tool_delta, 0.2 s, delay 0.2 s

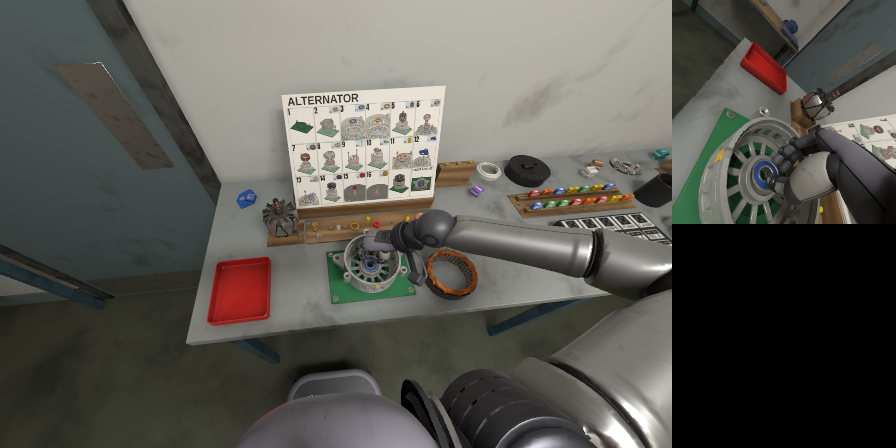R 87 539 278, 0 100 0, -92 0 40, 10, tips 13 29 103, 19 52 105, 5 52 104, -8 34 54. Base. Head -6 54. Camera 616, 0 81 58, 100 0 0

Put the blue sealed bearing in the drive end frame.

R501500514500500500510t499494502i501503501m500503501r500500502 B500500500
